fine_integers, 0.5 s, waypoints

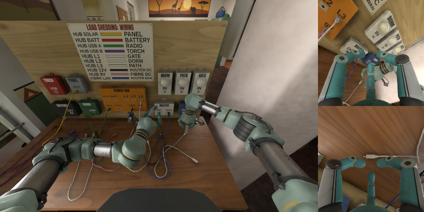R 610 -185 50, 0 0 -100, -27 96 0, 30, tips 0 -23 132, 20 12 133, -20 12 133. L 544 22 259, 95 -30 0, -5 -17 98, 32, tips 0 24 146, 21 -12 146, -21 -12 147. Base. Head 0 36. Camera 115 0 610, 81 0 -59, 0 -100 0
60977,-18524,4971,4294,-31079,11,3019,0,-2290,13218,2019,1157,13284,-1977,1199,13259,54374,2222,25867,14461,8769,11108,3212,0,2375,14620,2092,-1229,14635,-2089,-1215,14656,0,0,0,11,6279

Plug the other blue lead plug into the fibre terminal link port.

60879,-19478,-388,4691,-31126,39,3028,0,-2367,13265,2034,1167,13302,-2025,1116,13274,54340,2234,25893,14460,8767,11111,3248,0,2428,14603,2072,-1228,14629,-2093,-1226,14652,-6,2,2,18,6280
